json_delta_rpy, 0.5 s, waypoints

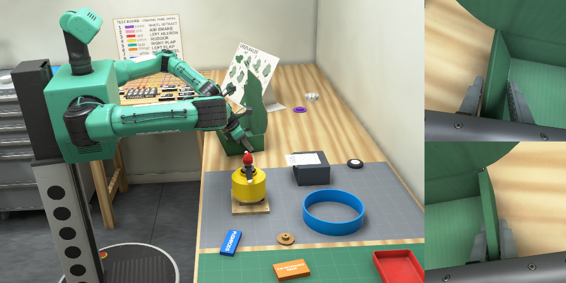R 644 -5 24, 52 3 -85, 6 -100 1, 12. L 632 215 35, 55 3 -83, 6 -100 0, 34. Base. Camera 346 -1496 809, 9 89 -44, 99 -13 -7

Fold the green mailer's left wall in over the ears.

{"right": {"position": {"x": 1.5, "y": 0.1, "z": -9.1}, "rotation": {"roll": -0.1, "pitch": -1.1, "yaw": -0.3}}, "left": {"position": {"x": 0.5, "y": 10.3, "z": -1.0}, "rotation": {"roll": 0.2, "pitch": 0.3, "yaw": 0.2}, "grip": 0.16}}
